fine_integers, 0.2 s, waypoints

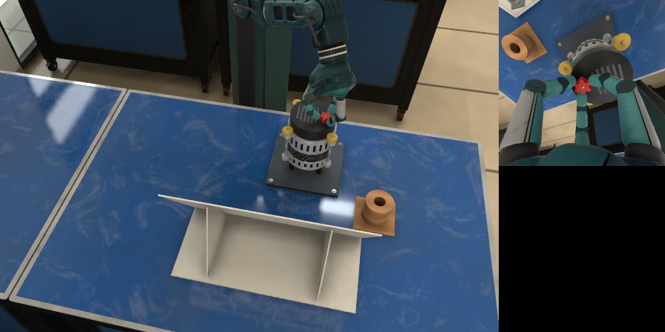R 55 557 212, 1 0 -100, -18 -98 0, 25, tips 0 -20 151, 19 11 152, -18 10 152. Base. Camera 614 1115 981, -33 -53 -78, -84 54 -1
5515,55738,21176,-31279,2812,-97,2507,0,-2002,15072,1874,1082,15162,-1805,1042,15173,0,0,0

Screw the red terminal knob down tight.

5548,55712,21156,-30393,7997,-21,895,0,-1428,14831,887,547,14712,-843,464,14679,1,-2,1
